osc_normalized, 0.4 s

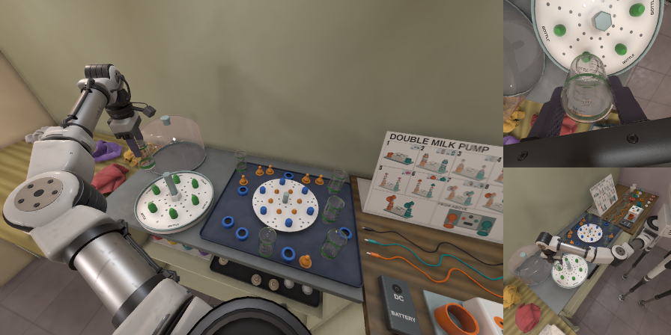R 781 365 256, 0 -1 -100, -98 -20 0, 51. Base. Camera 254 -2 626, 75 -2 -66, -3 -100 0

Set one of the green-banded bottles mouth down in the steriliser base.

[0.007, 0.094, -0.411, 0.000, 0.000, 0.000, 0.20, 0.000, 0.000, 0.000]
